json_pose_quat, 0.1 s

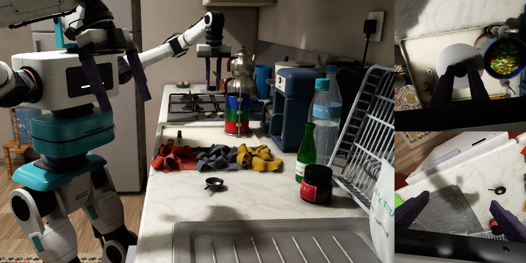R 508 -240 270, 38 0 -93, 0 100 0, 128. L 394 401 198, -1 -1 -100, 83 55 -1, 27. Base. Camera 1061 -867 446, -48 83 -29, 86 50 0
{"right": {"position": [0.508, -0.240, 0.270], "rotation": [0.192, -0.002, 0.981, 0.000], "gripper": 0.128}, "left": {"position": [0.394, 0.401, 0.198], "rotation": [0.002, -0.473, -0.881, 0.004], "gripper": 0.027}, "base": [0.000, 0.000, 0.000]}

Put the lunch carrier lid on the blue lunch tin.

{"left": {"position": [0.421, 0.418, 0.201], "rotation": [0.000, -0.473, -0.881, 0.000], "gripper": 0.000}}
